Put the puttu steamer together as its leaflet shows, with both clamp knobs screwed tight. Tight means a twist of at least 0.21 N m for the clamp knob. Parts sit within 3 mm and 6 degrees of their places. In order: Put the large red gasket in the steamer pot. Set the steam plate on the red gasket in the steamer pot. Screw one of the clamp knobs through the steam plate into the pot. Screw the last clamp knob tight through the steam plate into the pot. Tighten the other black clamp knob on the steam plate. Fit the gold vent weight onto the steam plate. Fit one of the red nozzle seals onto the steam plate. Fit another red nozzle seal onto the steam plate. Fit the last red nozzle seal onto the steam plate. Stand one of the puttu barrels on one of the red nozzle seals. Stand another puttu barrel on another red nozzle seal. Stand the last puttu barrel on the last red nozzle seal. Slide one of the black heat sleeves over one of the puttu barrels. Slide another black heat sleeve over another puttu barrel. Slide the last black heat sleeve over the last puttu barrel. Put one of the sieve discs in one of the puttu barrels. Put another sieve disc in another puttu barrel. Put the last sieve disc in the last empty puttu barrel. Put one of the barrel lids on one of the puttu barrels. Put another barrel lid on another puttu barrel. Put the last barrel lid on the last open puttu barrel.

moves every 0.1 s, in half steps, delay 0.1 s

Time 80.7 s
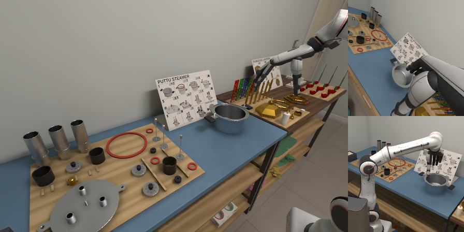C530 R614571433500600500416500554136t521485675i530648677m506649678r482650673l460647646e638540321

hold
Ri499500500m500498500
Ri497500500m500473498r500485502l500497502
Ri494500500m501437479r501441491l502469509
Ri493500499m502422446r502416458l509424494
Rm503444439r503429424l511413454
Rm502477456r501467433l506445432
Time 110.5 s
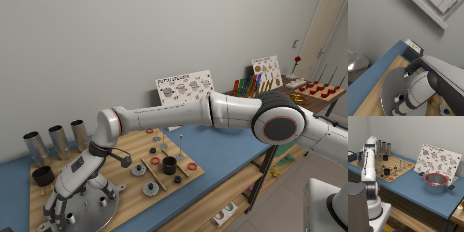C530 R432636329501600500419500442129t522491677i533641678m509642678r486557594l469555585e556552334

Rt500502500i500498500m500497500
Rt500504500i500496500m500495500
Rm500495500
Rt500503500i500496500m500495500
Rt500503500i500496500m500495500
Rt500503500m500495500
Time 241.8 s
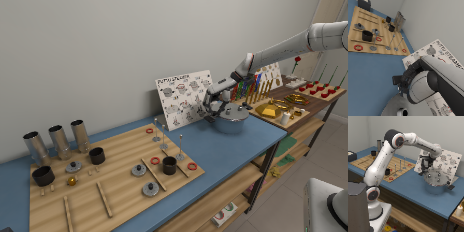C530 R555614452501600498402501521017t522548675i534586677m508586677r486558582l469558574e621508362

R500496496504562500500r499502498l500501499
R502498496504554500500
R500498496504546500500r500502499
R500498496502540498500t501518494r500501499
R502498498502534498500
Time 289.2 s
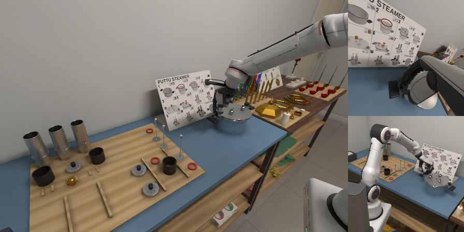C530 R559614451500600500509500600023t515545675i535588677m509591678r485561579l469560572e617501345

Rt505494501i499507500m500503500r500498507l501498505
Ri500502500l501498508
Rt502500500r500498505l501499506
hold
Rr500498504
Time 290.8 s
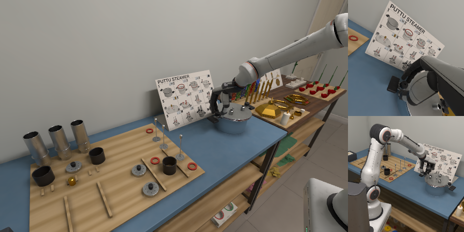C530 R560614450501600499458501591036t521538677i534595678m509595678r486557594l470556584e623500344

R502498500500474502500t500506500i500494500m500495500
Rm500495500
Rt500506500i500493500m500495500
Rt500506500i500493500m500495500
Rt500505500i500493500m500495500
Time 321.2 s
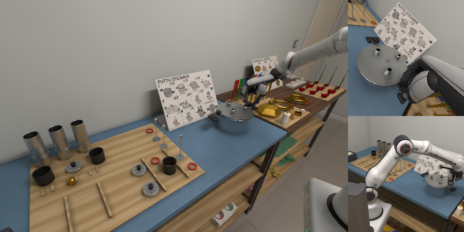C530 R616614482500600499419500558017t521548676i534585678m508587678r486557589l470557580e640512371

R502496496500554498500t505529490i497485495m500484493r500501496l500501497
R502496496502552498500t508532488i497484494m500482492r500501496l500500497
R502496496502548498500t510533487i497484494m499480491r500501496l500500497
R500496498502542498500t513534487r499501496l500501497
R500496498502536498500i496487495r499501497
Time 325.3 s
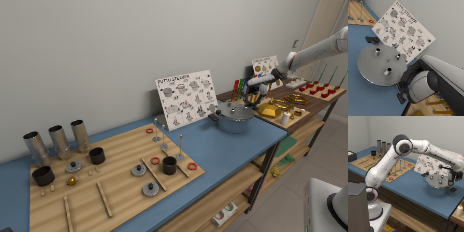C530 R617614482500600500419500558020t521546677i534586679m509588678r486557594l470555584e641511370

R500498496500508500500t502527491i498488496r500500496
R498496496500526500500r500500496l501501496
R498496496500544500500t502526491i497487496m499486494r499500496l501501497
R500496496500552500500t504530489i497486495m499484493r499500496l500501497
R500496496502554498500t507534487i497485494m499482492r500501496l500501497
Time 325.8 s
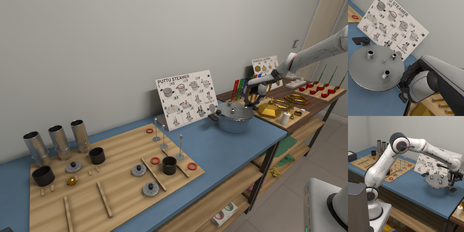C530 R617614481500600499435500576016t518549676i534584678m509587678r486557587l470557578e640509366

R502496498502550498500t509535486i497485494m499481491r500501496l500501497
R502496498502544498500t512534487r500501496l500501497
R502496498500538498500t514534487m498480491r500501496l500501497
R500496498500530498500t517534486l500501497
R500496498502516498500t518535486i497489496r499502498
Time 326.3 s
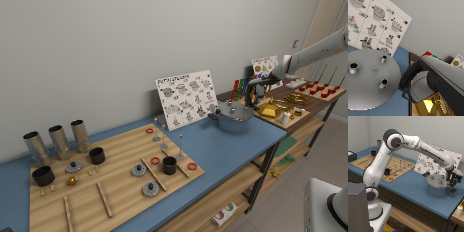C530 R617614481500600499471501596014t512550675i534581676m509588678r486558581l469559574e636504359

hold
R498494500500502500500t520534487r499502499
hold
Rt522535486i496488495
R500496498t514522493i498493497m499487495
Rt502504499i500499499m500498499
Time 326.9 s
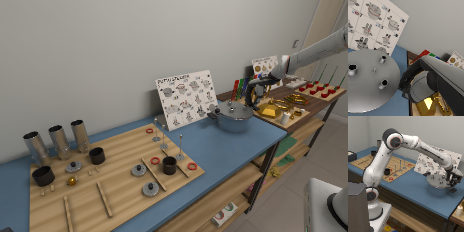C530 R617614481500600500474500597014t512550675i534581677m509588678r485560580l469559572e635504358

Rt499499500i500501500m500501500r500499500
Rt500499500i500502500m500501500
R500496498t501499500i500502500m500501500
Rt501498500i500503500m500502500
Rt504492500i500509500m500507499r500499503l501498503
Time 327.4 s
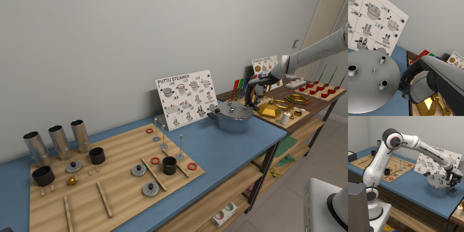C530 R617614481500600500475500597019t511547675i535584677m509590678r486559580l469559572e635504358

Rt508489500i500512501m500507499r500499505l500498505
Rt508492501i499509501m500504500r500499505l501496506
Rt506497501m500499500r500499509l501498507
Rt503501501r500499507l501500505
Rm500499500r500499506l501500505
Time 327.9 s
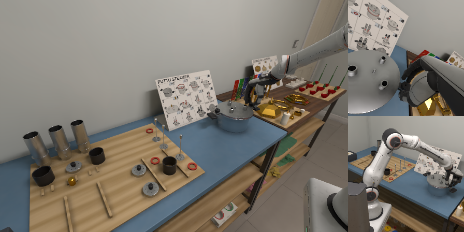C530 R617614481500600500475500597038t520537676i534595678m509596678r486557589l470555580e635504358

Rr500500503
Rr500500502
Rl500500501
R502498498500494500500l500500501
R506498498500480500500
R508498500500468500500
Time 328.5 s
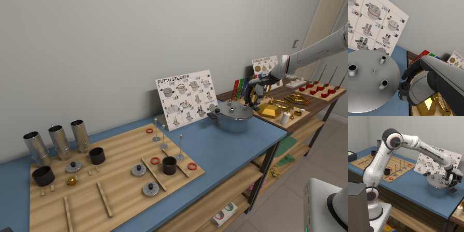C530 R617614481500600500473500596036t521538677i533595678m509595678r486557593l470555584e636504358

R506500500500458500500
R502500500500452500500
R500498500500448502500
R500498500500444502500
R502498500498454502500t500505500i500497500m500496500
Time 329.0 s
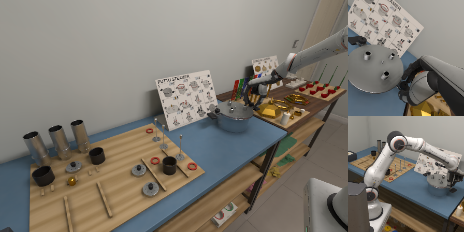C530 R618614481501600500438501578036t521538677i533595678m509595678r486557594l470555584e639507364

R500498498498476502500m500495500
Rt500505500i500497500m500495500
R500498496500500502500t500504500i500497500m500495500
Rt500504500i500497500m500495500
Rt500504500i500497500m500495500
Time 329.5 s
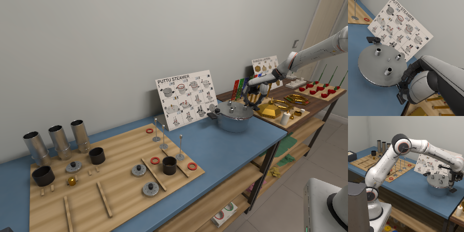C530 R618614482500600500422500563026t521544677i533592678m509590678r486557594l470555584e641510369

Rt500499500i500497501m500500499
Ri500497501m500501500
Ri500496500
Ri500494500
R500498498i500494500
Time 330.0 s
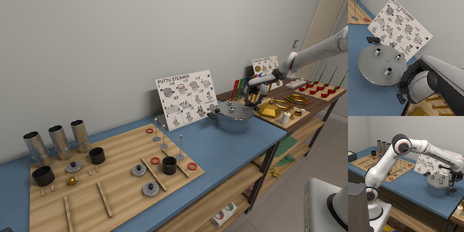C530 R618614482500600500422500563023t521544677i533587678m509589678r486557594l470555584e641510369

Rt501509498i499495498m500495498r500500499l501500499
Rt502518495i498492496m499491496r500500496l501501496
Rt502526492i498489495m499488495
R502498498500508500500t502525491i498487495r500500496l501501496
R500496498500528500500t502524492r500500496l501501496
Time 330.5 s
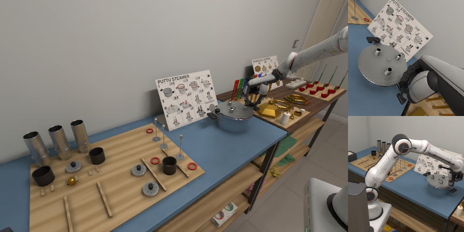C530 R618614482500600500422500563018t522547676i533585678m509587677r486557590l470556581e641510369

R500496496500546500500t502526491i497486495m500488495r500500496
R500496496502554498500t504529490i497485495m500486494r500501496l500501497
R500496498502554498500t506532488i497484494m499484493r500501496l500501497
R502496498502548498500t509533487i497484494m499482492r500501496l500501497
R504496496500542498500t511528490i497487495m499484493r500501496l500501497
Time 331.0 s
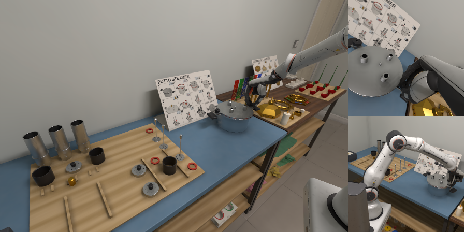C530 R618614481500600499453501588015t515549675i534582677m509587677r486558585l470558576e638505361

R502496496500538498500t513524492i497490496m500486494r499501497l500501497
R500496498502528498500t515527490i496489496m499484493r499502498
R500496500502516498500t517531488i496488495m499482492r499502498l500501499
Rt518533487m498480491r500502499
Rt519534487r500502499
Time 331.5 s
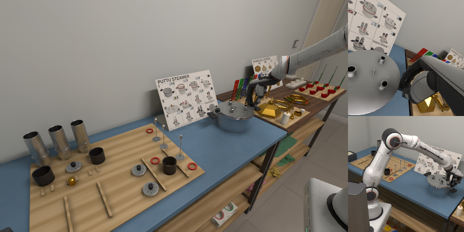C530 R618614481500600500480500598014t512549675i534580677m509588677r486560580l469559572e635503357

Rt520534487
Rt513521494i498493497m500488495
Rt502504499i500499499m501498499r500499500
Rt500499500i500501500m501501500
Rt500499500i500502500m500501500
R502496498t501498500i500502500m500502500
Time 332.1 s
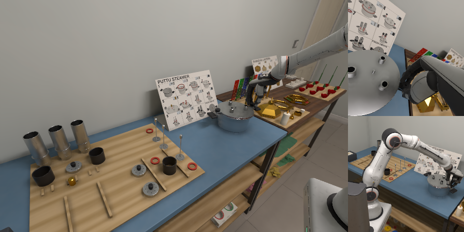C530 R618614481500600500481500598016t511548675i535581676m509589678r486560580l469560572e635503357

Rt501498500i500503500m500502500
Rt504492500i500510500m500507500r500499502l501498503
Rt507492501i500513501r500499505l500498505
Rt507494501i499511501m500503500r500499505l501497508
Rt506498501i499504501r500498509l501498507
